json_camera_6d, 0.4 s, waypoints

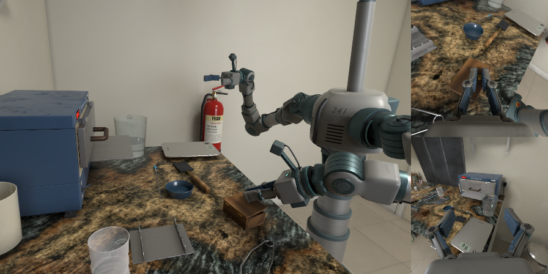R 31 -239 1116, -73 22 -64, -68 -29 68, 96. L 114 140 649, -70 31 64, 55 -34 76, 10. Base. Camera 376, 6 -96 -29
{"right": {"position": [0.031, -0.239, 1.116], "rotation": [0.033, -0.931, -0.363, -0.678, -0.287, 0.677], "gripper": 0.096}, "left": {"position": [0.114, 0.140, 0.649], "rotation": [-0.460, -0.885, -0.068, 0.547, -0.343, 0.763], "gripper": 0.010}, "base": [0.000, 0.000, 0.000]}

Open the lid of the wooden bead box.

{"right": {"position": [0.031, -0.239, 1.116], "rotation": [0.032, -0.931, -0.363, -0.678, -0.287, 0.677], "gripper": 0.096}, "left": {"position": [0.103, 0.126, 0.638], "rotation": [-0.707, -0.688, -0.161, 0.473, -0.629, 0.617], "gripper": 0.009}, "base": [0.000, 0.000, 0.000]}
